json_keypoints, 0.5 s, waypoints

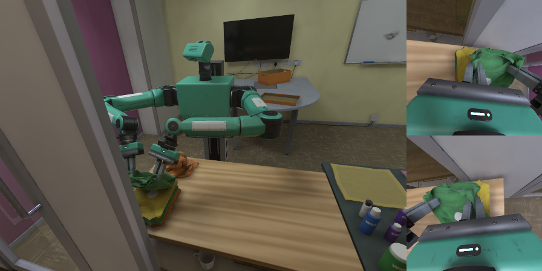R 693 -156 973, 58 25 -78, 15 -97 -20, 8. L 696 -36 976, 59 -24 -77, -15 -97 19, 8. Base. Camera 1184 332 1458, -83 -28 -48, -28 96 -7
{"right": {"points": [623.6, -185.8, 1066.2, 690.6, -142.2, 975.6, 694.7, -169.2, 969.9]}, "left": {"points": [625.4, -7.0, 1068.8, 693.8, -49.5, 978.8, 697.9, -22.6, 973.5]}, "base": [0.0, 0.0, 0.000]}

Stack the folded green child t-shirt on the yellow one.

{"right": {"points": [673.9, -185.8, 1037.9, 726.3, -142.6, 938.0, 729.4, -168.9, 932.0]}, "left": {"points": [676.5, -7.1, 1041.5, 729.8, -49.0, 941.5, 732.9, -22.5, 935.8]}, "base": [0.0, 0.3, -0.001]}
